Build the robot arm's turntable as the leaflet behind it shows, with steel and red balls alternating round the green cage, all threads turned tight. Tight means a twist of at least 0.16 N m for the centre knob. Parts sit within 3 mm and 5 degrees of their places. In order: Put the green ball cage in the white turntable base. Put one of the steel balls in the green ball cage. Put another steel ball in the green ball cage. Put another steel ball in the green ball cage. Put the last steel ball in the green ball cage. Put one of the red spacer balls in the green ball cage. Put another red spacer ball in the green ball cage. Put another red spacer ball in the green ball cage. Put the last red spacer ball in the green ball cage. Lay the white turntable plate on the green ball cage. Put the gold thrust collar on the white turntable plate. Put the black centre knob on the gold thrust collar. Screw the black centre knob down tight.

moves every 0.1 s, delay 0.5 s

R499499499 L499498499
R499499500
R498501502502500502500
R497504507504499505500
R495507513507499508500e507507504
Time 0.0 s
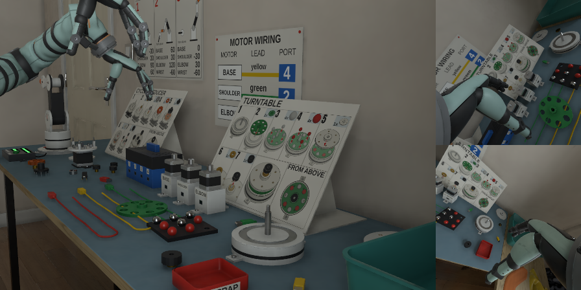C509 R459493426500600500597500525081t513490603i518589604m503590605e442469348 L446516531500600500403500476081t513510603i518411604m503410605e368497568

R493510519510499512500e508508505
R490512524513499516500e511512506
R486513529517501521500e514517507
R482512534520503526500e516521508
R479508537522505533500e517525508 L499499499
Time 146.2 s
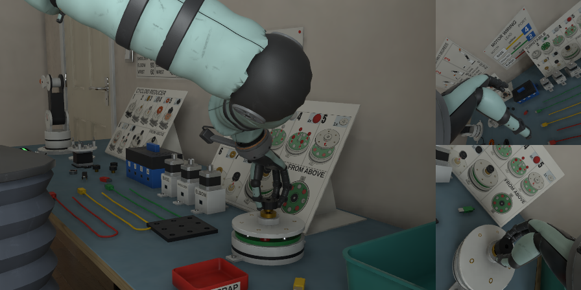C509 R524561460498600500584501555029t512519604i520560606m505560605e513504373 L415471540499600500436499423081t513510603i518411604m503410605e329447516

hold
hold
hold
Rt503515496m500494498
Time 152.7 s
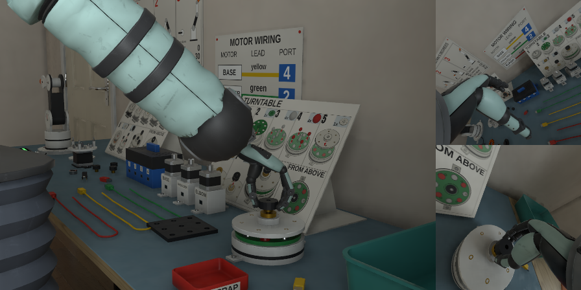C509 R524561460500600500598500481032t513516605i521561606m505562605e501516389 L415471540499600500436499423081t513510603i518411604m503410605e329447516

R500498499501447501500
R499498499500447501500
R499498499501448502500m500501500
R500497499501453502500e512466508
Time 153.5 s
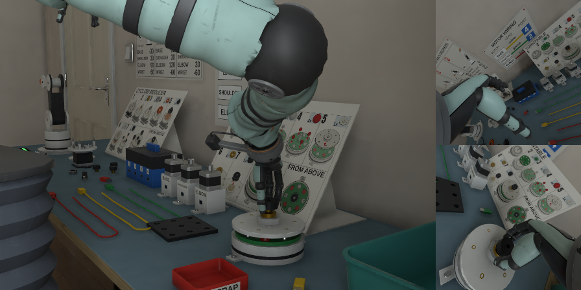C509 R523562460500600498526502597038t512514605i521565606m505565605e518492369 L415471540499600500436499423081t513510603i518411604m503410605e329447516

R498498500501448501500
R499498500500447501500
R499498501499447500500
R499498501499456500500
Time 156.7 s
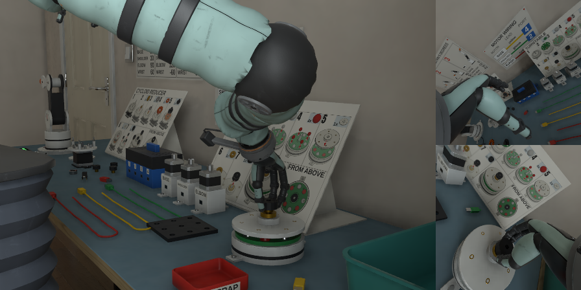C509 R524561460499600500571500570028t510519604i521559606m505560605e515500370 L415471541499600500436499423081t513510603i518411604m503410605e329447516

R500498498500508500500
R499498499500508500500
R499498499500509500500t511520495
R499498499500509500500
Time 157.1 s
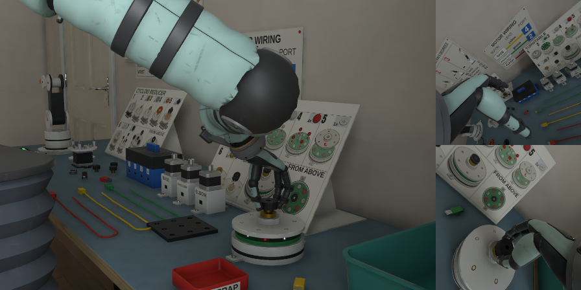C509 R524561460500600500591500542028t508519604i521559606m506560605e511506376 L415471541499600500436499423081t513510603i518411604m503410605e329447516

R499498499500508500500
R499498499500508500500
R499498499500509500500t513520495
R499498499500509500500
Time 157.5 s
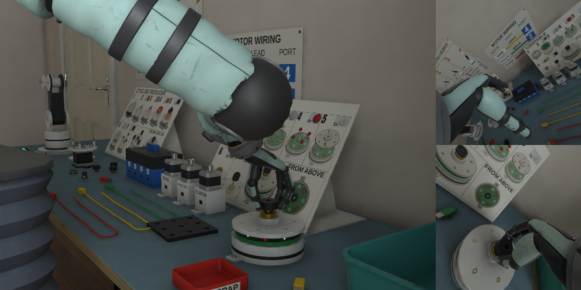C509 R524561460500600500595500530028t508519604i521559606m505559605e509508378 L416471540499600500436499423081t513510603i518411604m503410605e329447516

R499498499500498500500i497487496
hold
hold
Rt513520494i496486496
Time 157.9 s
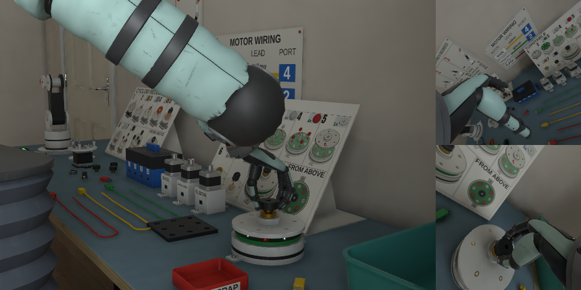C509 R524561460500600500598500519028t508519604i522559606m505559605e507510380 L416471540499600500436499423081t513510603i518411604m503410605e329447516

hold
R499498500500502500500
R499498500500506500500
R499498500500512500500
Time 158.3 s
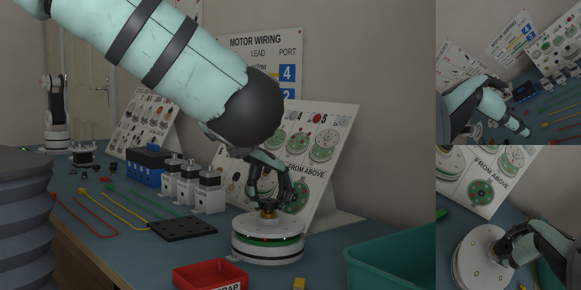C509 R524561460500600500598500522028t510519604i521559606m505559605e508510380 L416471540499600500436499423081t513510603i518411604m503410605e329447516

R499498500500519500500
R499498499500520499500
R499498501500512499500
R499498502500505500500
hold
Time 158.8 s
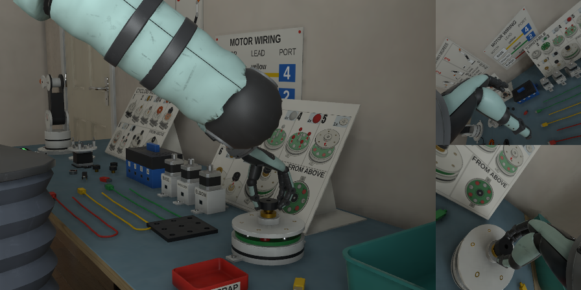C509 R524561460500600500599500514028t509519604i521559606m505559605e506512381 L416471540499600500436499423081t513510603i518411604m503410605e329447516

hold
Rt507494500i500507500m500506500
Rt505488499m501505499
Ri500507500
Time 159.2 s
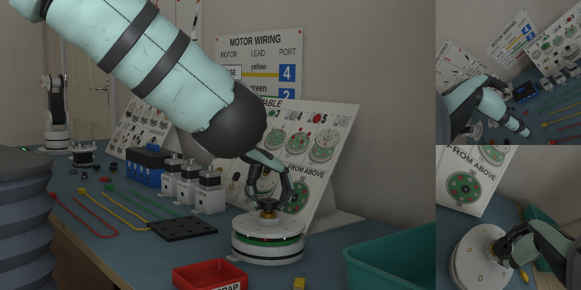C509 R524561459500600500600500497026t508519604i520559606m505557605e503514385 L416471540499600500436499423081t513510603i518411604m503410605e329447516

Ri501506500m501505499
Rt500498500i501502500m501506499
Rt501503501i500499500m500503501
Rt502506501i498499500m498500501
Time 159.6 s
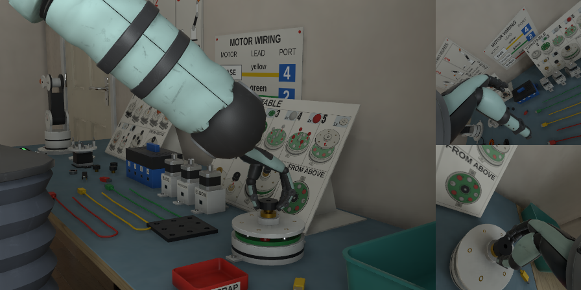C509 R524561460500600500600500496035t513515604i520563606m505561604e503514386 L416471540499600500436499423081t513510603i518411604m503410605e329447516

Ri498499500m498497502
Rt501504501i498500500m498497501
Rt501503501
hold
